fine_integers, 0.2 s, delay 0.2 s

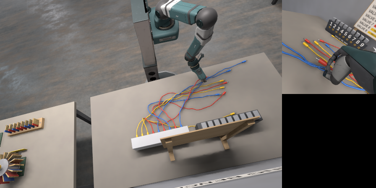R 284 -312 861, 23 6 -97, 25 -97 0, 0, tips 18 36 106, 19 51 108, 6 45 63. Base. Camera -51 -922 2004, -12 45 -89, 98 -10 -18
28422,-31247,86121,-30674,-3822,-3708,0,1838,3572,10634,1940,5092,10796,650,4491,6275,0,0,0

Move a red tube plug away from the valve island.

27997,-28038,82722,-30527,-4420,-3621,0,1838,4272,10335,2040,4392,10396,648,4446,6316,7,0,4
